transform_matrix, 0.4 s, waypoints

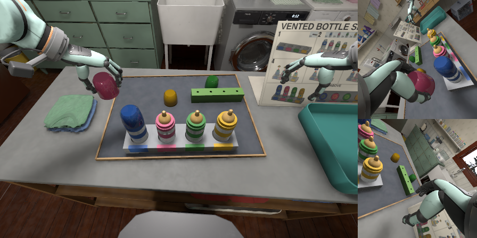R 470 -282 214, 0 0 -100, 82 57 0, 63, tips 12 2 104, 18 77 105, 3 77 105. L 448 217 218, 0 0 -100, -48 88 0, 48, tips 13 -9 105, 17 -70 105, 3 -70 105. Base. Head 3 45. Camera 154 5 491, 59 4 -81, 6 -100 -1
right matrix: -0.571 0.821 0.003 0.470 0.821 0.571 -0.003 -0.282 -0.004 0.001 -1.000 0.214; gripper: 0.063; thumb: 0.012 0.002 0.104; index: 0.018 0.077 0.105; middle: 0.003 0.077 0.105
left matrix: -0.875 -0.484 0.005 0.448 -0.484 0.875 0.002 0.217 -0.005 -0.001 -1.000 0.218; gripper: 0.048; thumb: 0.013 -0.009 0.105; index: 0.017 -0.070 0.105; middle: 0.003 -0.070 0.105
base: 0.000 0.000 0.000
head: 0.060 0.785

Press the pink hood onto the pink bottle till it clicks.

right matrix: -0.571 0.821 0.003 0.469 0.821 0.571 -0.002 -0.282 -0.003 0.001 -1.000 0.214; thumb: 0.011 0.001 0.104; index: 0.018 0.076 0.105; middle: 0.003 0.078 0.105
left matrix: -0.937 -0.349 -0.004 0.424 -0.349 0.937 -0.003 0.136 0.005 -0.002 -1.000 0.248; gripper: 0.033; thumb: 0.014 -0.025 0.102; index: 0.018 -0.060 0.104; middle: 0.003 -0.064 0.104
